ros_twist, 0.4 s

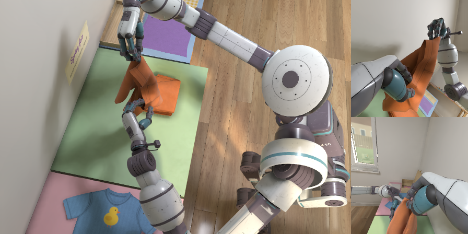R 730 -24 1281, -33 36 -87, 31 91 26, 0, tips 22 54 150, 31 70 154, 6 69 152. L 686 46 1061, -23 -94 -27, -90 31 -32, 20, tips 21 -38 153, 30 -78 155, 6 -78 154. Base. Camera 481 874 2389, 5 -52 -85, -98 -19 6

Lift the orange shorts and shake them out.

right_twist: {linear: {x: 0.000, y: 0.000, z: 0.000}, angular: {x: 0.00, y: 0.00, z: 0.00}}
right_gripper: {position: 0.000}
right_thumb: {thumb_x: 0.000, thumb_y: 0.000, thumb_z: 0.000}
right_index: {index_x: 0.000, index_y: 0.000, index_z: 0.000}
right_middle: {middle_x: 0.000, middle_y: 0.000, middle_z: 0.000}
left_twist: {linear: {x: 0.006, y: 0.022, z: 0.005}, angular: {x: 0.00, y: 0.00, z: 0.00}}
left_gripper: {position: 0.028}
left_thumb: {thumb_x: -0.001, thumb_y: 0.008, thumb_z: 0.000}
left_index: {index_x: 0.000, index_y: -0.008, index_z: 0.000}
left_middle: {middle_x: 0.000, middle_y: -0.007, middle_z: 0.000}
cmd_vel: {linear: {x: 0.000, y: 0.000}, angular: {z: 0.000}}
